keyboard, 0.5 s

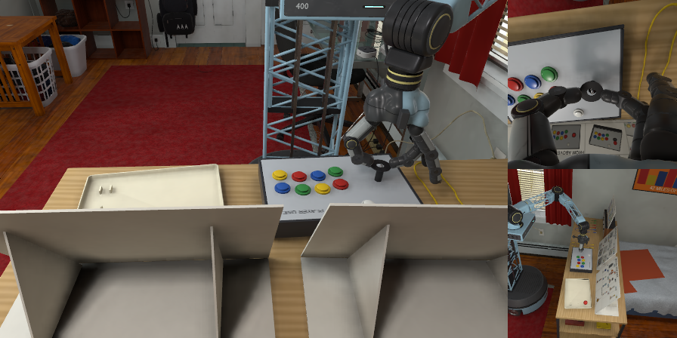R 265 447 628, -1 100 -1, 99 0 -11, 30, tips 0 -29 158, 30 101 174, 0 24 161, -30 101 173. Camera 537, 0 59 81, 100 0 0

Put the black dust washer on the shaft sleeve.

> d2 f4 s1 x15
